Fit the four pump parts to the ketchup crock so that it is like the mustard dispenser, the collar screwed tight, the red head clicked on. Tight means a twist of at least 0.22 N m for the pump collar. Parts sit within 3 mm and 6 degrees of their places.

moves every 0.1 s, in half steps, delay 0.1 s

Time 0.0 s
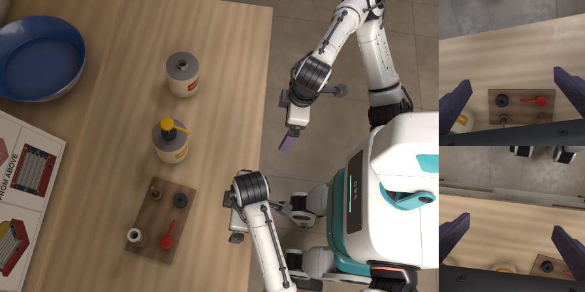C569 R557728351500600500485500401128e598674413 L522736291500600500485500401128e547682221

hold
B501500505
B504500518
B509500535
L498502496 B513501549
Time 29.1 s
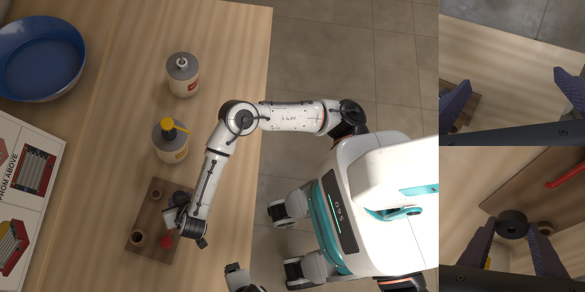C569 R481791313481587546407500463048e521703345 L522736239500600500528500404128e573684185

R497448526500482500500e509454540
R497424537500474500500e516440560
R497412545501468498500e522438573
R496408546501466498500e530440580
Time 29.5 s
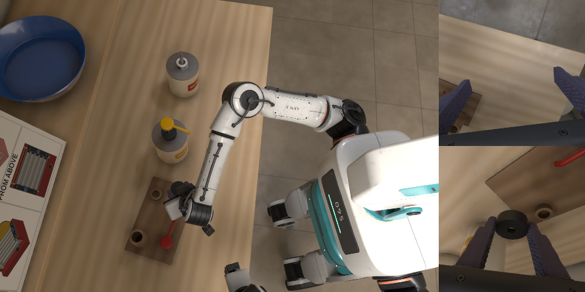C569 R480776321472587541416499446048e524691358 L522736239500600500528500404128e573684185

R497408549501468498500e534450580
R497408549501468498500e541458581
R496410551501466498500e545464582
R496416555503464499500
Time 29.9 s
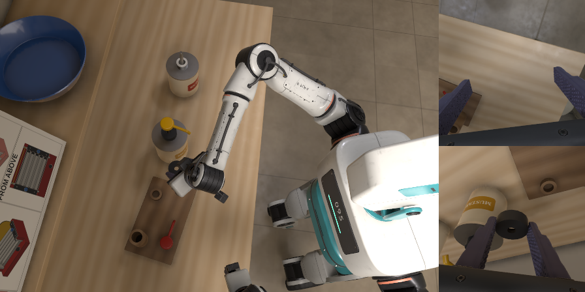C569 R479756332463587533433499426048e533681377 L522737238500600500528500404128e574684185

R496422562502464501500
R497434570500466500500
R498444575501464498500
R499456582503464499500
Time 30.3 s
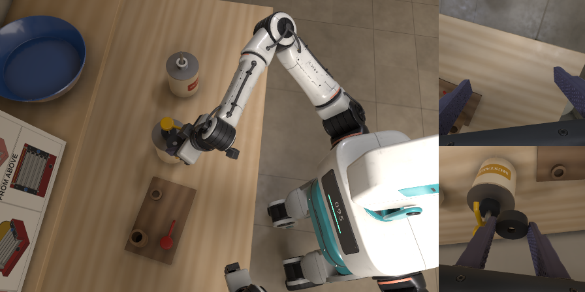C569 R479741347455587521457499410048e545682398 L522736239500600500528500404128e574684185

R498466587502464501500e563538587
R497476593500464500500
R499486597501466498500
R498494598503466499500
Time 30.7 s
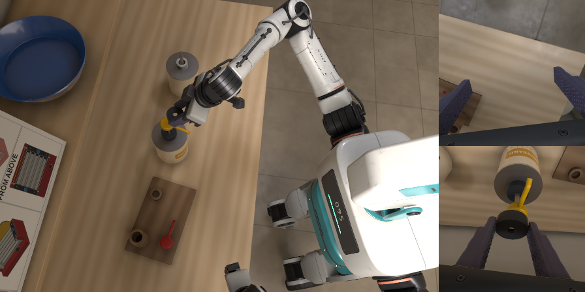C569 R478735367451587508483499402048e559694417 L522736239500600500528500404128e574684185

R497498600502466501500
R499500601502466501500
R501504602503466499500
R502508600503466499500
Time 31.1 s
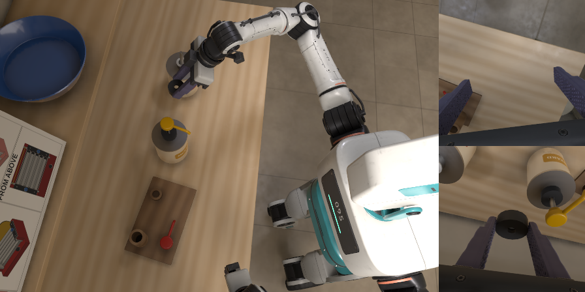C569 R478735389450587495509499400048e570710426 L522736239500600500528500404128e574684185

R500512599502466501500
R500518599502466501500
R501520598502466501500
R501524598503466499500
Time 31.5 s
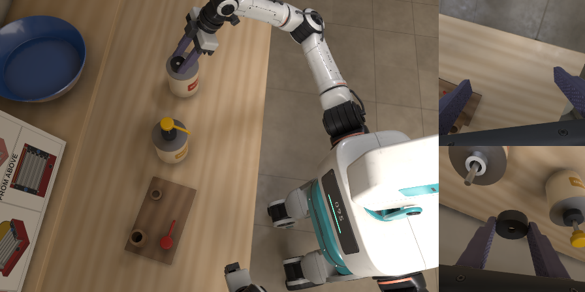C569 R479739411453586482535499406048e575717429 L522736239500600500528500404128e574684185

R501528593503468499500
R500532567502476501500
R500534539502486501500
R501522519
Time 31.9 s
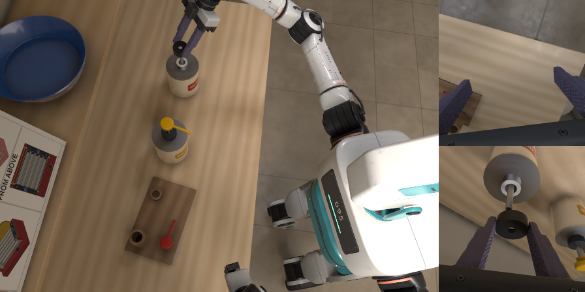C569 R479745427458587473552499415048e575717429 L522736239500600500528500404128e574684185

hold
R500500500502500501500
hold
R498502499500500500505
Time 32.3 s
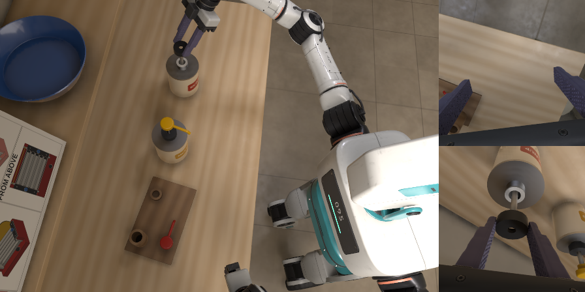C569 R479746427457587474552500415048e575718429 L522736238500600500528500404128e573684185

R498516499
R498532499
R500536500
R500532500
